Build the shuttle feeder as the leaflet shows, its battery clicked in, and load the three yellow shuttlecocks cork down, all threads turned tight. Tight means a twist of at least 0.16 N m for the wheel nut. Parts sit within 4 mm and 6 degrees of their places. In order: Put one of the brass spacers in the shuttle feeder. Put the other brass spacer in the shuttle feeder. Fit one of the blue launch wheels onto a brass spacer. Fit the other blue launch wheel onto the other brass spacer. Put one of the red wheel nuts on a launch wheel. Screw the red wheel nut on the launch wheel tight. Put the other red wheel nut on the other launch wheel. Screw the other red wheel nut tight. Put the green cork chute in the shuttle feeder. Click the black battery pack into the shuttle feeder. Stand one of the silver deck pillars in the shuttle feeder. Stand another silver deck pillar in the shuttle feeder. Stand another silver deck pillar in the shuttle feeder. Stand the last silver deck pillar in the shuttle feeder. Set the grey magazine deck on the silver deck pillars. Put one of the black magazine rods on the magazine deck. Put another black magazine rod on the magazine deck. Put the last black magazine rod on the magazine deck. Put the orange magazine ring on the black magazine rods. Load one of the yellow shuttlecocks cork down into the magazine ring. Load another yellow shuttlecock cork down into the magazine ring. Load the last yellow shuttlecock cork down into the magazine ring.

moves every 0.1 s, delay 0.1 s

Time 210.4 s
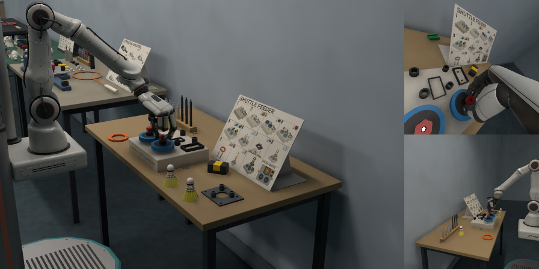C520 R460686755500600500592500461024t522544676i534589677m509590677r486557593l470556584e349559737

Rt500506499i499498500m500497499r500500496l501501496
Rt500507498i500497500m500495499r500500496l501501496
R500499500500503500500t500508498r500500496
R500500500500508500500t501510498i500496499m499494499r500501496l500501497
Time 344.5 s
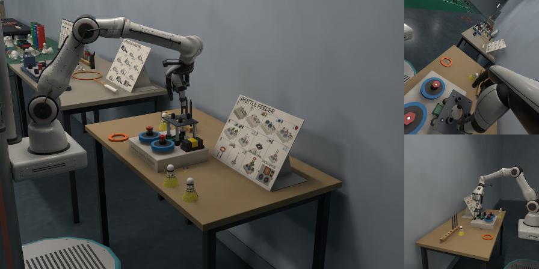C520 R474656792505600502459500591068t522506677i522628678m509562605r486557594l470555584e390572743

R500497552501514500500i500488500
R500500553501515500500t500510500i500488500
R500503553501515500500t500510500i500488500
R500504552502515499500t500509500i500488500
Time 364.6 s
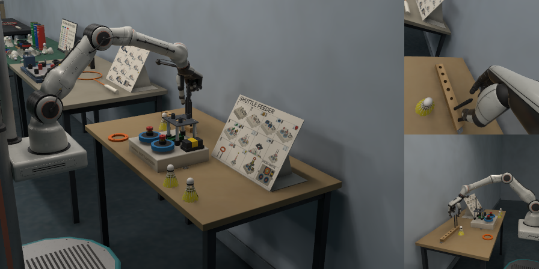C520 R481679866499600500536500593030t521531677i522602678m508562606r486557593l470555584e395585773

hold
R500499499
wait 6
R500499498
hold
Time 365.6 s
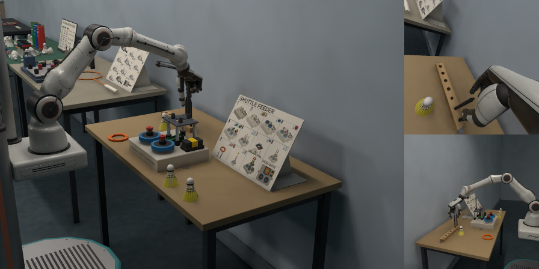C520 R481680866500600500536500593030t521531677i522602678m508562606r486557593l470555584e395585773

hold
hold
R500500499t500508500i499495500
R500501498t500509500
Ri500494500
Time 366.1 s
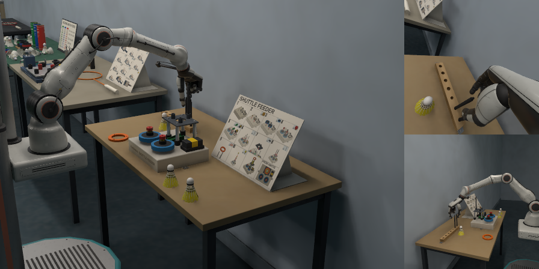C520 R481680865500600500536500593023t521536677i521599678m508562605r486557593l470555584e395585773

R500499499t500506500i500493500
Rt500505500i500493500
Rt500505500i500493500
Rt500505500i500493500
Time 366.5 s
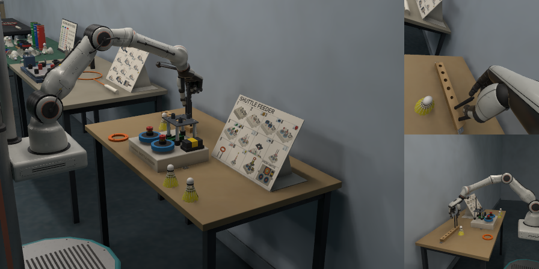C520 R482680865500600500536500593014t521543677i522593679m508562605r486557593l470555584e395585773

Rt500505500i500493500
Rt500506499i501493499
Rt500506499i501493499
Rt500505500i501494500
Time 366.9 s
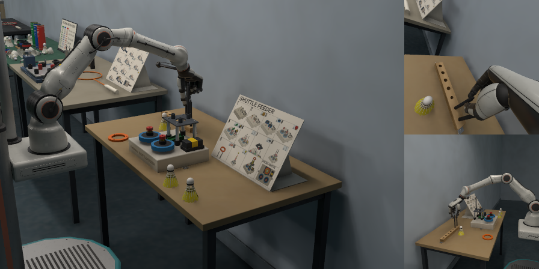C520 R482680865500600500536500593001t522550676i523583678m508562606r486557593l470555584e395585773

hold
Rt500501499i500499499
Rt500505498i500495498m501500496r500501497l501501497
Rr500500496l501501496
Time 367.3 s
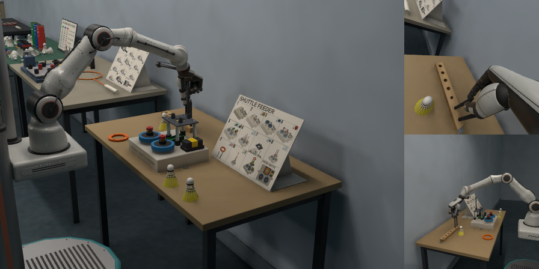C520 R482680865500600500536500593000t521551676i523581678m509562605r486557593l470556584e395585773

Rt501506498i501494498m500500495r500500496
R499498499m500500495r500500496l500501496
R499496499r500500496
R499491499t501506499m500500496r499500496l500501497
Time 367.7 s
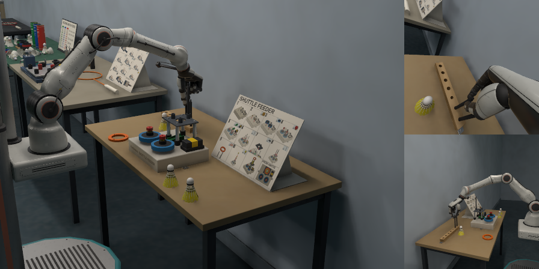C520 R481680865500600500537500593000t521551676i523580678m509563598r486557587l470557578e395585773

R500485499m500500496r499501496l500501497
R500480499
R499475497m500500496r500501497l500501497
R498470494
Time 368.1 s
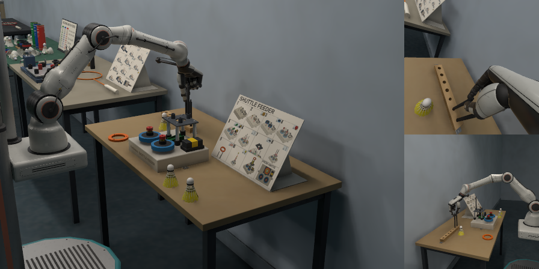C520 R481672865500600500536500593000t521551677i523580678m509563594r486558583l469558575e394583771

R496465489m500500497r500502498
R494463482
R490463472
R487465463
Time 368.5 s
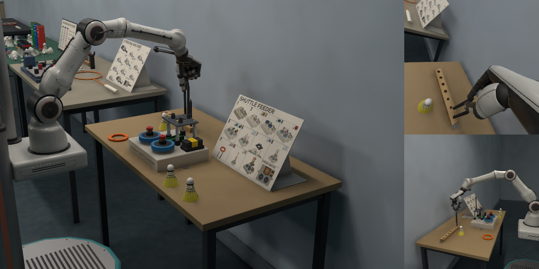C520 R479657858500600501537499593000t521551677i523580678m509563592r486559581l469559574e388576765

R485471457
R484476453
R484481451
R485483450
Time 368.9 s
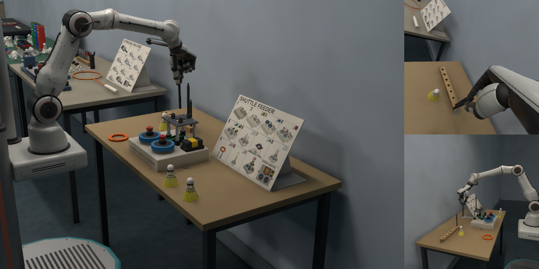C520 R472646839501600502537498593000t521551677i523580678m509563591r486559581l469559574e376567753

R486484449
R488484449
R491484448
R495484448
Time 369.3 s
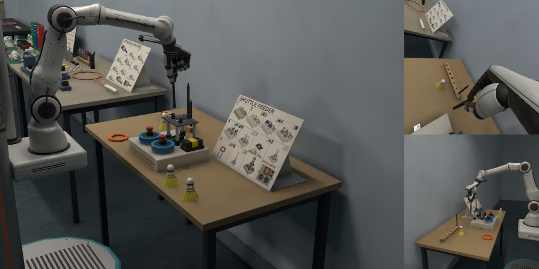C520 R468639817501600502537498593000t521551677i523580678m509563591r486559581l469559574e365562743

R500482448
R505482449499500501500
R510482450
R515483451
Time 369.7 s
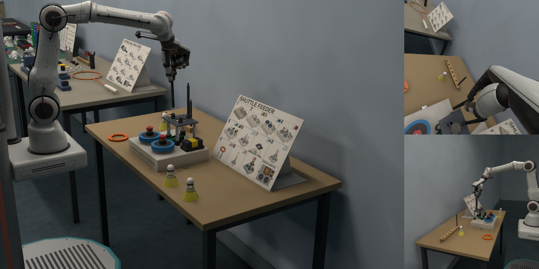C520 R470631795501600502537497593000t521551677i523580678m509563591r486559581l469559574e361560738

R517489453
R518496457
R514506467
R509514478
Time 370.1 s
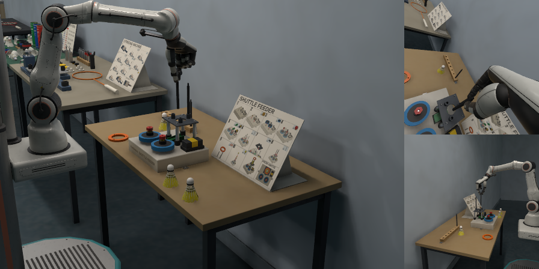C520 R477629777501600502537498593000t521551677i523580678m509563591r486559581l469559574e366561736

R504515489
R501511496
R499505499
hold
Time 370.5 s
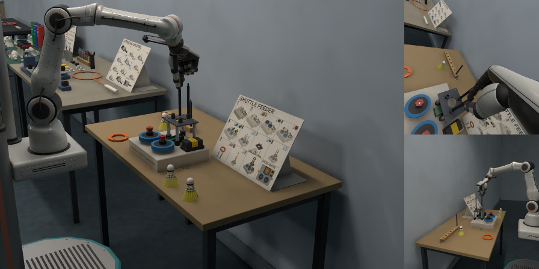C520 R478634775500600502537499593000t521551677i523580678m509563591r486559581l469559574e368562736

hold
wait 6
R499500501
hold
R499499500
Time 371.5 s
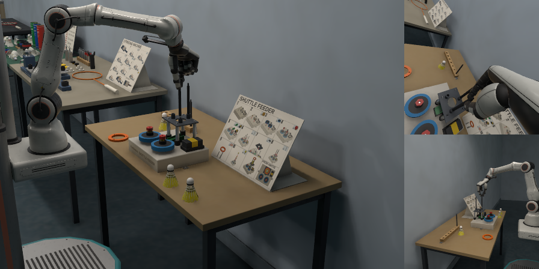C520 R478635775500600501537499593000t521551677i523580678m509563591r486559581l469559574e368562736

hold
hold
R500500500
R500502500
R500503500
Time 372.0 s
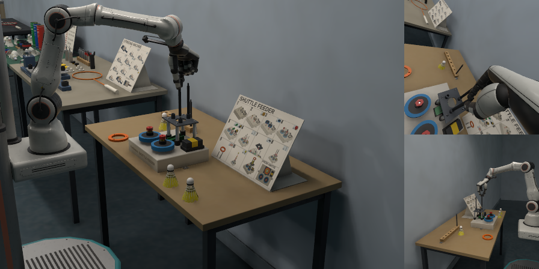C520 R478635775500600501537499593000t521551677i523580678m509563591r486559581l469559574e368562736

R499504500
R499505499
R499505499
R499504499
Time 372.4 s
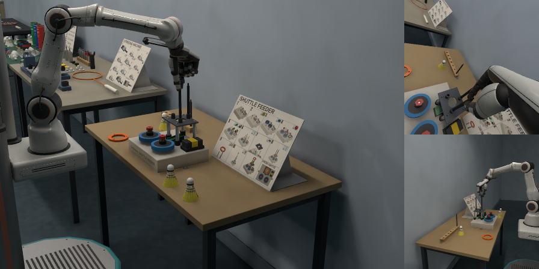C520 R478637775500600501537499593000t521551677i523580678m509563591r486559581l469559574e368562736

R499504500
hold
R500502500i500496499r500501500
Rt501507498
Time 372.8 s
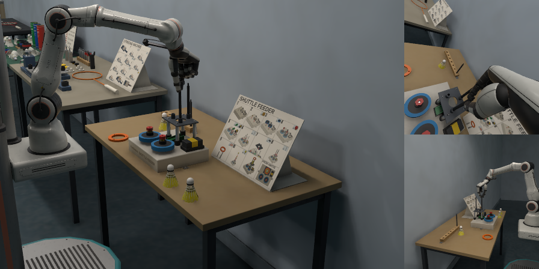C520 R478638775500600501537499593000t522551677i523580678m509563591r486559581l469559574e368562736

hold
hold
R499499499
R499497499
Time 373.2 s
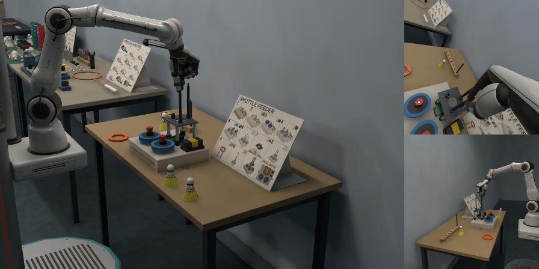C520 R478638775500600501537499593000t522552676i523581678m509563591r486560581l469559574e368562736

R499495499
R499495500
R499496500
hold
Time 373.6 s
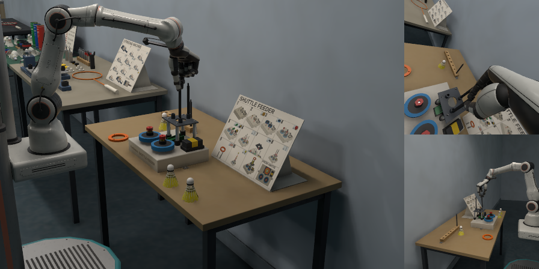C520 R478636775500600501537499593000t522552676i523581678m509563591r486560581l469559574e368562736

hold
hold
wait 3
R499499499502500500500
R499499498504500499500
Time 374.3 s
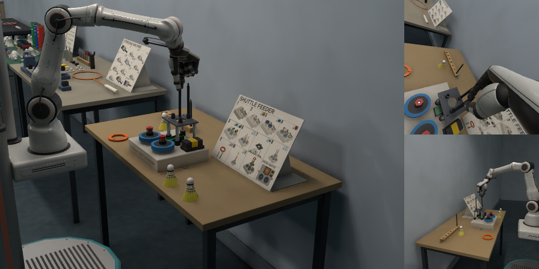C520 R478636775500600501537499593000t522552676i523581678m509563591r486560581l469559574e368562736

R500499498504500499500
R500499498503500499500
hold
R499499499501500500500
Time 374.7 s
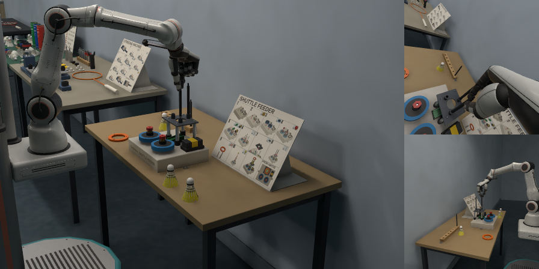C520 R479636774501600507537493593000t522552676i523581678m509563591r486560581l469559574e368562735

hold
hold
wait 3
R499500500
R499501500
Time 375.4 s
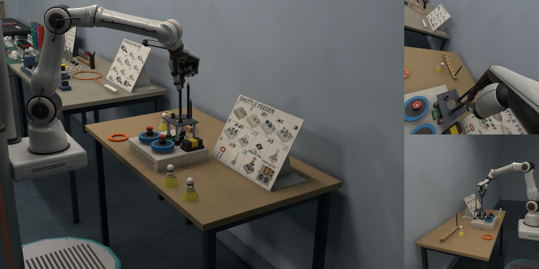C520 R479636775501600507537493593000t522552676i523581678m509563591r486560581l469559574e368562735

R498502499
R498503499
R499504499
R499504500
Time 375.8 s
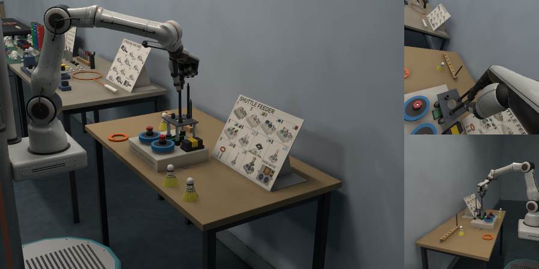C520 R478638774501600507537493593000t522552676i523581678m509563591r486560581l469559574e368562735

R499504500
R499502500
hold
hold
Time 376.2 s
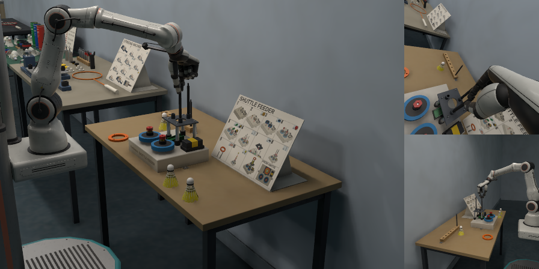C520 R478639774501600507537493593000t522552676i523581678m509563591r486560581l469559574e368562735

R499503500
R500506500
R500508500
R499509500
R499507500
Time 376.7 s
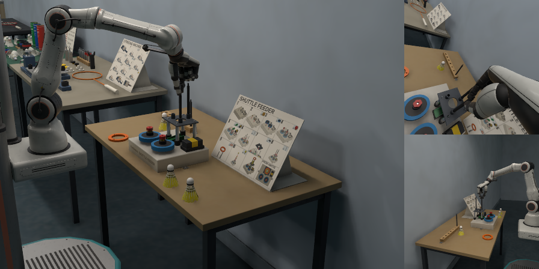C520 R479641775501600507537493593000t522552676i523581678m509563591r486560581l469559574e369562735

R499504500
hold
hold
R499501500499500500500t501504499i501496499
R499500500t500501500i500499500
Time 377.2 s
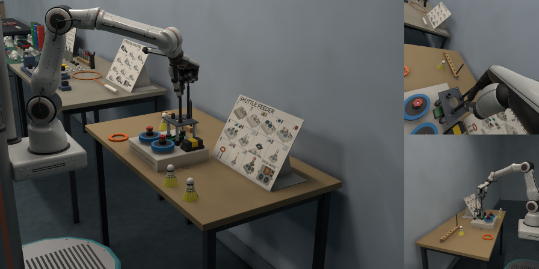C520 R478643775501600507537493593000t522552676i523581678m509563591r486560581l469559574e369562735

Rt500499500i500501500
R500500499t500499500i500501500
Rt500498500i500502500
Rt500498500i499503500
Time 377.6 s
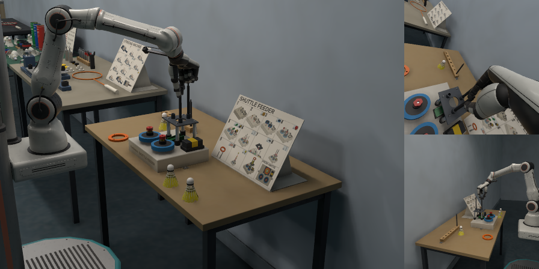C520 R479643775501600506537494593001t521551677i523582678m509563591r486560581l469559574e369562735

Rt500494500i499506500m500500502r500499502l500499502
Rt500490500i499511500m500500503l501498505
R499498500t500491500i499509500m500496507r500496505l500499505
R499494500t500494500m500499509r500498508l500500505
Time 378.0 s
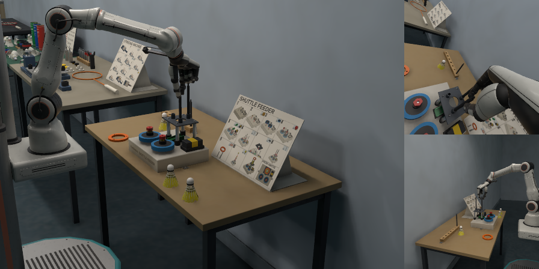C520 R479643775501600506537494593013t521543677i522591678m509563594r486559584l469557577e369562735

R499488500t500499500i499501500l500500504
R498479501t500495500i500505500m499502505r500501505
R496475505t500491500i500508500m499500503r500500503l501500502
R493478515m499500503r500500503l501499502
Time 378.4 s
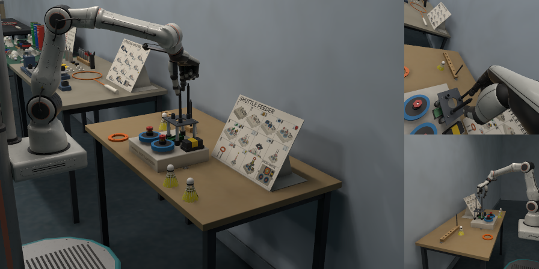C520 R478637775501600506537494593020t521537677i522596678m509562603r486557591l469557582e367562736

R489487525m500500502
R485501536499500500500
R484512542499500500500l500499501
R486520546499499500500
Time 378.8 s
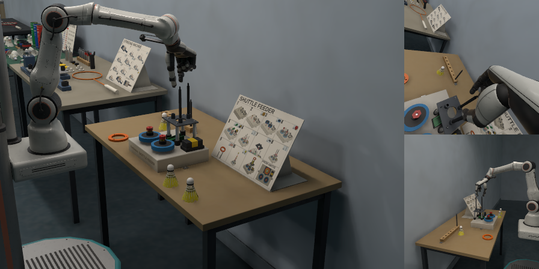C520 R473634787501600505537495593030t521531676i522602678m509562605r486557594l470556584e363561738

R490522546
R496523546500500500500
R501522547500500500500
R507520548
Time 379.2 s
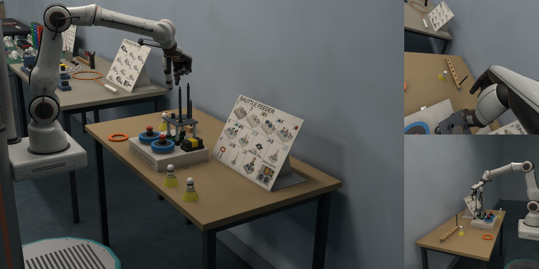C520 R470643805500600503536497593030t521530677i522602678m509562605r486557594l469555584e365561741

R511519548500500499500
R515519547
R517518546
R518519546501500499500
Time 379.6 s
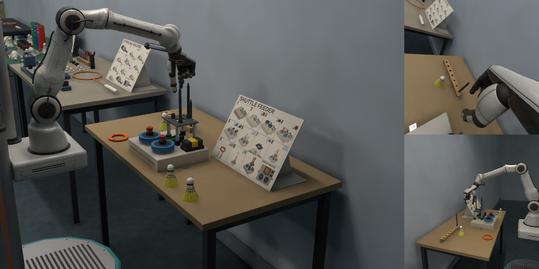C520 R474651826499600501536499593030t521530677i522602678m509562605r486557594l469555584e376566749

R519519545500500499500
R519522542
R517526538
R513530530501501499500
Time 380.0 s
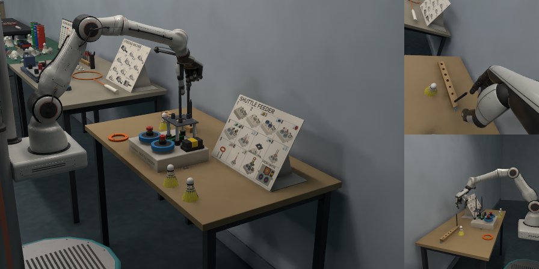C520 R483662847499600499536501593030t521530677i522602678m509562605r486557594l469555584e392578763

R509531522
R505530511
R502527503
R501520499
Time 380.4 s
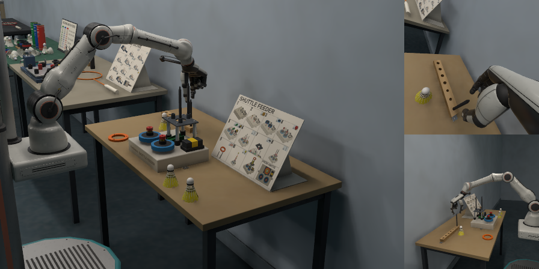C520 R487675856499600499536501593030t521530677i522602678m509562605r486557594l469555584e397584769

R500512499501500499500
hold
hold
R500499499
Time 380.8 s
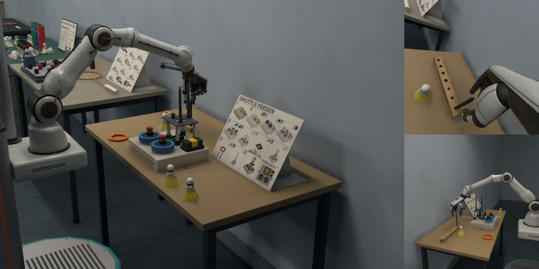C520 R487679856500600500536500593030t521530677i522602678m509562605r486557594l469555584e397584769

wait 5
Rt500501500i499499500
R499500499t500505500i499494500
Ri500494500
R500500499t500505500i500493500
Rt500504500i500493500
